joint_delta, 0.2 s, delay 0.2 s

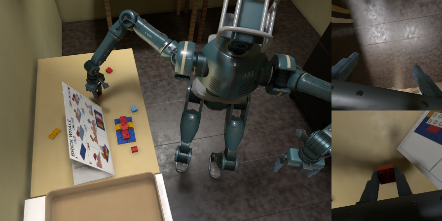R joints 61 125 -110 92 -70 47 -118, 50 -666 74, -1 -1 -100, 96 -27 0, 31. L joints 120 46 -104 92 110 -97 44, 477 246 351, 0 0 -100, 0 100 0, 110. Torso joints 353. Base. Camera 979 -186 1292, -59 -6 -81, -16 99 4

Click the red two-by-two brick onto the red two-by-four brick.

R387473627680386469971469 L500500500501500500500500 B500500500
